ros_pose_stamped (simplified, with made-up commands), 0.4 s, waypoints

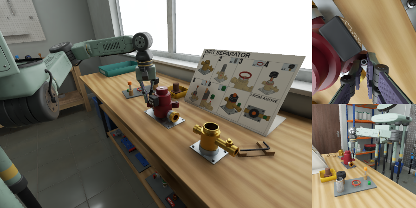R 638 -28 95, 0 0 -100, -67 74 0, 8. Base. Camera 178 -501 390, 65 61 -45, 65 -75 -7
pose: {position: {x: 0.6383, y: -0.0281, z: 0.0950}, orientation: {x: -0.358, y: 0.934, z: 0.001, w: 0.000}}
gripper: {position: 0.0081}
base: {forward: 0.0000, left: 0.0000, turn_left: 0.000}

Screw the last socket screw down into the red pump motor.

pose: {position: {x: 0.6391, y: -0.0344, z: 0.0950}, orientation: {x: 0.117, y: 0.993, z: 0.001, w: -0.001}}
gripper: {position: 0.0143}
base: {forward: -0.0001, left: 0.0000, turn_left: 0.000}
